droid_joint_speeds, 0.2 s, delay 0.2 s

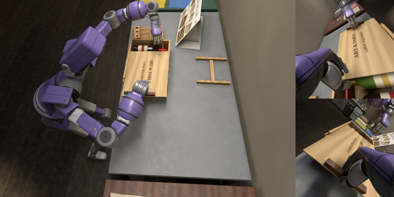R joints 118 36 -68 104 104 -74 -29, 476 -10 119, 5 1 -100, -9 100 0, 13, tips 15 36 124, 21 64 125, 4 63 125, -13 62 121. L joints 141 67 -89 67 124 -93 -63, 526 394 179, 0 0 -100, -34 94 0, 21, tips 15 -29 124, 21 -65 126, 4 -65 125, -13 -65 121. Torso joints 297. Base. Camera 627 -769 1202, -9 56 -83, 99 9 -4

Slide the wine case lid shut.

[0.03, 0.20, -0.02, 0.04, 0.14, -0.02, -0.17, 1.00, 0.000, 0.000, 0.000, 0.002, -0.005, -0.001, 0.000, 0.000, 0.000, 0.000, 0.000, 0.000, 0.01, 0.00, 0.01, 0.00, 0.00, -0.01, 0.01, 0.78, 0.000, 0.000, 0.000, 0.000, 0.000, 0.000, 0.000, 0.000, 0.000, 0.000, 0.000, 0.000, -0.005, 0.000, 0.000, 0.00]
